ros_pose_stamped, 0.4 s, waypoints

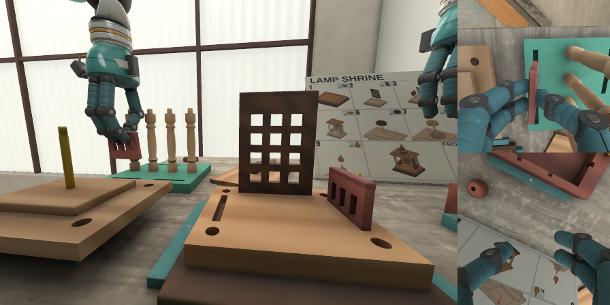R 400 -404 151, 0 0 -100, -22 98 0, 45, tips 0 -32 145, 12 30 146, -12 30 146. L 520 143 109, 5 -1 -100, 94 -32 5, 1, tips 0 8 145, 12 -10 147, -12 -10 147. Base. Camera 183 -13 117, 98 -14 -14, -14 -99 0
right_pose: {position: {x: 0.3996, y: -0.4040, z: 0.1514}, orientation: {x: 0.111, y: -0.994, z: -0.001, w: 0.001}}
right_gripper: {position: 0.0446}
right_thumb: {thumb_x: 0.0000, thumb_y: -0.0316, thumb_z: 0.1453}
right_index: {index_x: 0.0115, index_y: 0.0301, index_z: 0.1464}
right_middle: {middle_x: -0.0115, middle_y: 0.0301, middle_z: 0.1464}
left_pose: {position: {x: 0.5196, y: 0.1425, z: 0.1092}, orientation: {x: 0.813, y: 0.581, z: 0.018, w: 0.017}}
left_gripper: {position: 0.0009}
left_thumb: {thumb_x: 0.0000, thumb_y: 0.0081, thumb_z: 0.1446}
left_index: {index_x: 0.0115, index_y: -0.0101, index_z: 0.1465}
left_middle: {middle_x: -0.0115, middle_y: -0.0097, middle_z: 0.1468}
base: {forward: 0.0000, left: 0.0000, turn_left: 0.000}

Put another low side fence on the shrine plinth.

right_pose: {position: {x: 0.3995, y: -0.4041, z: 0.1514}, orientation: {x: 0.111, y: -0.994, z: -0.001, w: 0.001}}
right_gripper: {position: 0.0451}
right_thumb: {thumb_x: 0.0000, thumb_y: -0.0319, thumb_z: 0.1454}
right_index: {index_x: 0.0115, index_y: 0.0304, index_z: 0.1464}
right_middle: {middle_x: -0.0115, middle_y: 0.0304, middle_z: 0.1464}
left_pose: {position: {x: 0.4790, y: 0.1178, z: 0.1274}, orientation: {x: 0.890, y: 0.455, z: 0.020, w: 0.007}}
left_gripper: {position: 0.0000}
left_thumb: {thumb_x: 0.0000, thumb_y: -0.0198, thumb_z: 0.1260}
left_index: {index_x: 0.0115, index_y: 0.0133, index_z: 0.1339}
left_middle: {middle_x: -0.0115, middle_y: 0.0148, middle_z: 0.1333}
